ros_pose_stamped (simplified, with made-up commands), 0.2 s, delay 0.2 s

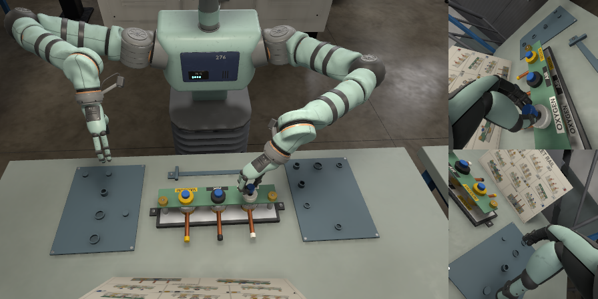R 422 -289 158, 0 0 -100, 99 13 0, 81, tips 13 -10 103, 20 89 104, 6 90 105. L 543 86 110, 0 1 -100, -43 90 1, 14, tips 12 -25 104, 20 -52 105, 5 -53 105. Base. Camera 988 -31 771, -65 7 -75, 7 100 2
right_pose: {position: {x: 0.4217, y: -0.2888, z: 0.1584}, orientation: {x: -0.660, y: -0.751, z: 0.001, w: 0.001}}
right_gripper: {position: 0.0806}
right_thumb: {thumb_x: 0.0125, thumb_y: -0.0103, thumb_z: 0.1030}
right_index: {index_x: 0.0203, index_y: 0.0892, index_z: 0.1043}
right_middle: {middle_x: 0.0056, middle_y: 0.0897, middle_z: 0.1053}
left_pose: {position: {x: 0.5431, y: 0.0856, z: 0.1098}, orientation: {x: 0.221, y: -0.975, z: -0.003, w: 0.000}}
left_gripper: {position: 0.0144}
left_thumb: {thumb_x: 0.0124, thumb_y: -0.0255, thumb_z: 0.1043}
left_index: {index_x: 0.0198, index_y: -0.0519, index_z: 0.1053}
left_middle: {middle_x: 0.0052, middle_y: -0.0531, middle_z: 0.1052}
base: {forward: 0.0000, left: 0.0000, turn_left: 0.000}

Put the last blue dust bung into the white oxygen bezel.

right_pose: {position: {x: 0.4218, y: -0.2888, z: 0.1583}, orientation: {x: -0.660, y: -0.751, z: 0.001, w: 0.001}}
right_thumb: {thumb_x: 0.0126, thumb_y: -0.0104, thumb_z: 0.1029}
right_index: {index_x: 0.0204, index_y: 0.0892, index_z: 0.1043}
right_middle: {middle_x: 0.0055, middle_y: 0.0899, middle_z: 0.1053}
left_pose: {position: {x: 0.5431, y: 0.0861, z: 0.0912}, orientation: {x: 0.221, y: -0.975, z: -0.003, w: 0.000}}
left_gripper: {position: 0.0000}
left_thumb: {thumb_x: 0.0146, thumb_y: -0.0416, thumb_z: 0.0985}
left_index: {index_x: 0.0183, index_y: -0.0431, index_z: 0.1025}
left_middle: {middle_x: 0.0050, middle_y: -0.0453, middle_z: 0.1022}
